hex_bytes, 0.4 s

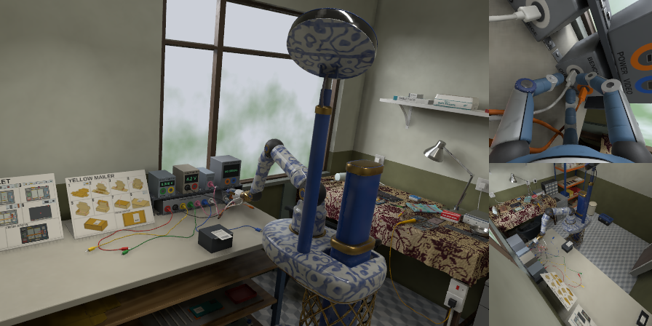R -24 775 2031, -56 42 71, 55 -45 70, 23, tips 0 -21 146, 16 9 146, -16 10 146. Base. Camera 818, 2 26 97, 100 -9 0

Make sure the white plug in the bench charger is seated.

88C86E6C182875481FCA280082280A7FB7FC7FD7F38038097FB8007FF
